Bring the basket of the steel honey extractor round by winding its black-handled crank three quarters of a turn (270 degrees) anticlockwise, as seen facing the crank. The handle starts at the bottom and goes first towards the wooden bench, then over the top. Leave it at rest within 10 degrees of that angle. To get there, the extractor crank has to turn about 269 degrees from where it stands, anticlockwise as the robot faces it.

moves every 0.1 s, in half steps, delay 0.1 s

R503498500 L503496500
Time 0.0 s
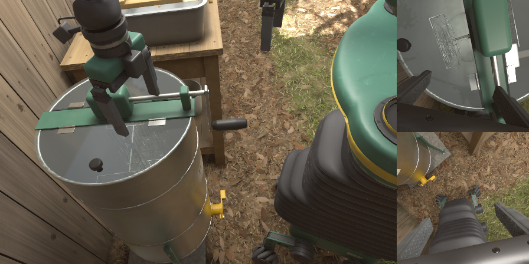C550 R537604417500600500542500591110e599487411 L457597347500600500542500591110e529502330

R500500494
R494502486499496501493
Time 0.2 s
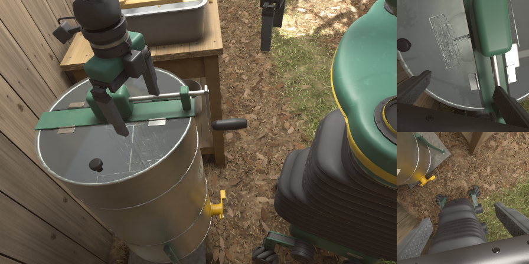C550 R537604417500600500542500591110e599487411 L457597347500600500542500591110e529502330

R484508465497490506500
R470518439494484509494
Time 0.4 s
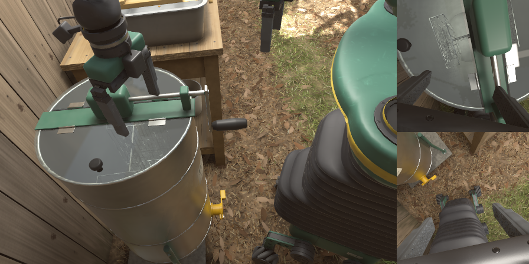C550 R536605414499600499539501592103e597487411 L457597347500600500542500591110e529502330

R460524418493480510500
R452526409493480510500
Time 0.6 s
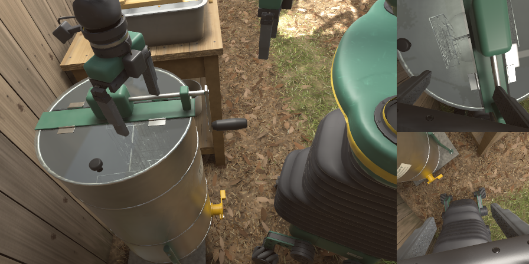C550 R533607408497600497535504594097e596488410 L457597347500600500542500591110e529502330

R464520428494484509500
R484508465e483508503
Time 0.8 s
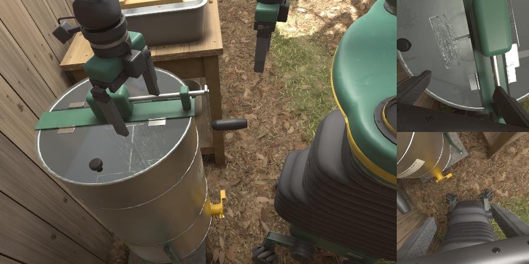C550 R528610398494600495528506596097e591489409 L457597347500600500542500591110e529502330

R499500493499498504500e494502514
R493504482497494506493e487504510
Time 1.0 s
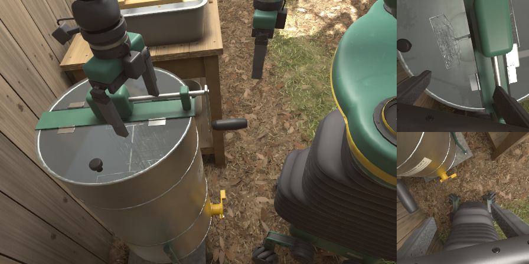C550 R526611396493600494526507596097e589490409 L457597347500600500542500591110e529502330

R473516445494486509500
R457526416493480510489
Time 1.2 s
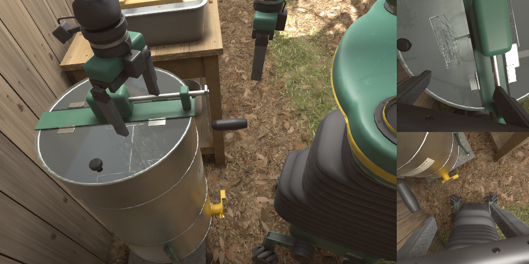C550 R524613391490599492521510597090e586491409 L457597348500600500542500591110e529502330

R451528404492478511500
R452526406492478511495e445534493
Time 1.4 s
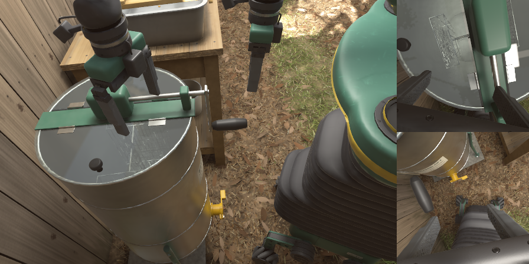C550 R520615384488599490515512598084e584493408 L457597347500600500542500591110e529502330

R457524410492478511500e446536501
R465520427493482510500e455532500
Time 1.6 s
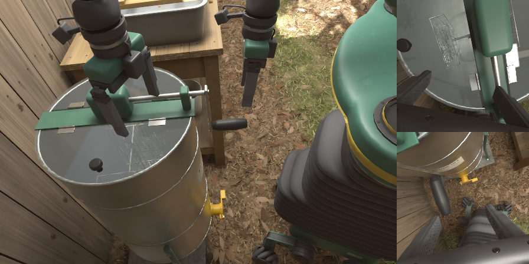C550 R515618374486598486507515599079e578496406 L457597347500600500542500591110e529502330

R478512454496488507500e470522499
R490504476
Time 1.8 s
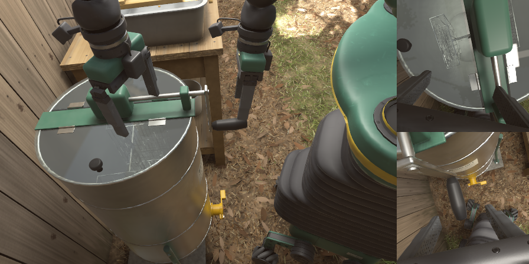C550 R511621367484597484500517599079e573500406 L457597347500600500542500591110e529502330

hold
R503498500499500501500
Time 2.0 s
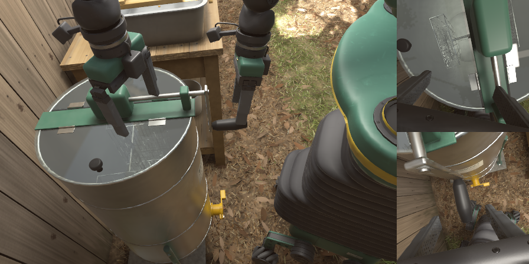C550 R510621365483597483499517599079e571501406 L457597347500600500542500591110e529502330

hold
hold
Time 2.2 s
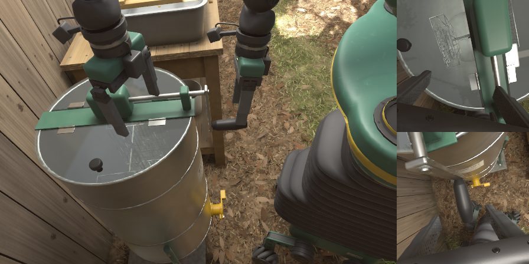C550 R510621365483597483499517598079e571501406 L457597347500600500542500591110e529502330

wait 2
R504494501
hold
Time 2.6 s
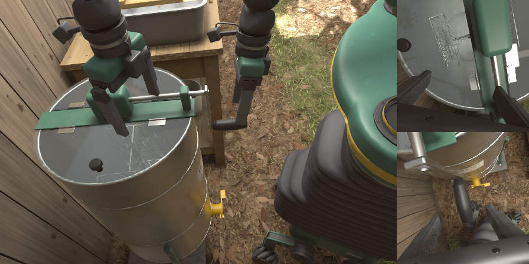C550 R510621365483597483499518598079e571501406 L457597347500600500542500591110e529502330

R504494501
hold
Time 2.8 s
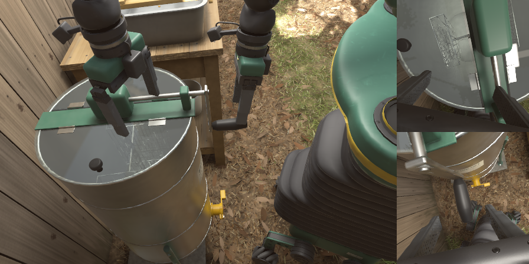C550 R510621365483597483499518598079e572501406 L457597347500600500542500591110e529502330

hold
hold
R503506500500500500496
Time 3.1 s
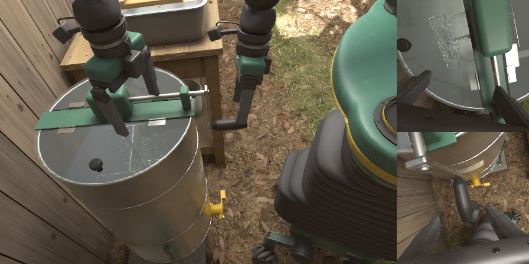C550 R510621365483597483499518598079e572501406 L457597347500600500542500591110e529502330

R503516500500500500488
R500536497e473524499
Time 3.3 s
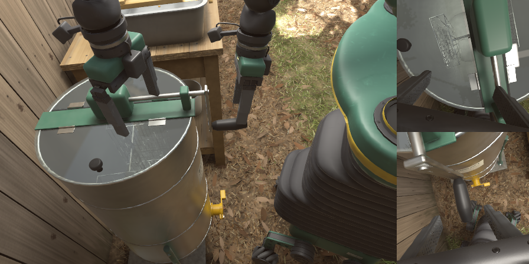C550 R510622365483597483499517598068e571501406 L457597347500600500542500591110e529502330

R497552494e463534503
R499538496e469528509
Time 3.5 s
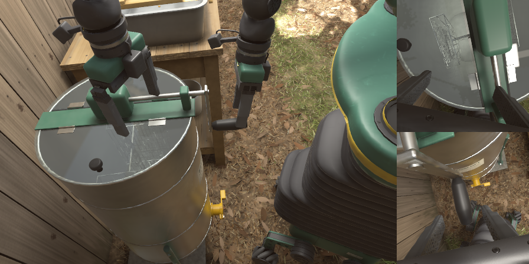C550 R510628364483597483499517598067e567505406 L457597347500600500542500591110e529503330

R500512500e483514514
R501504501500500503490e489510511
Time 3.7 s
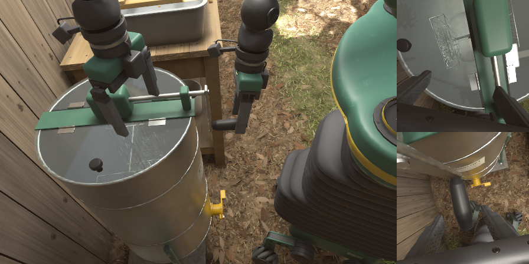C550 R510630364483597483499517598067e566506406 L457597347500600500542500591110e529503330

R500532497e477524495
R496560490500500500492
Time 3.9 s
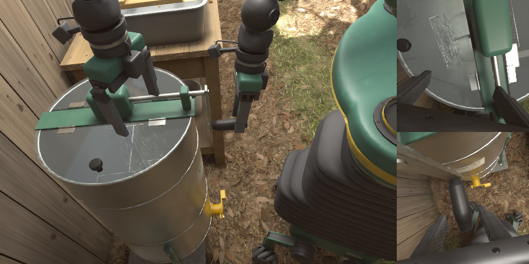C550 R509631364483597483499517598057e565507408 L457597347500600500542500591110e529502330

R490570487
R491564489e463550489
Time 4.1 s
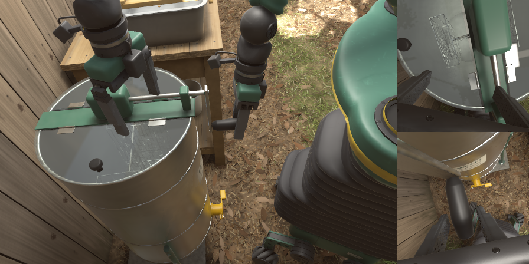C550 R509639363483597483499517598049e561511406 L457597347500600500542500591110e529502330

R496542493e473538499
R497522497e484522502
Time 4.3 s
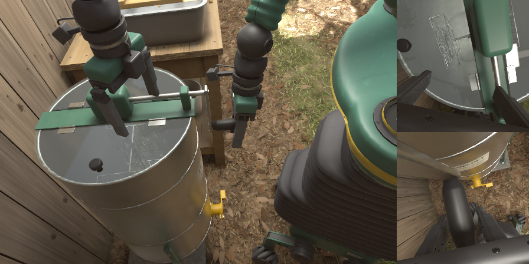C550 R508646362484597483499517599049e557516404 L457597347500600500542500591110e529502330

Re493508501
R503500500499500501497
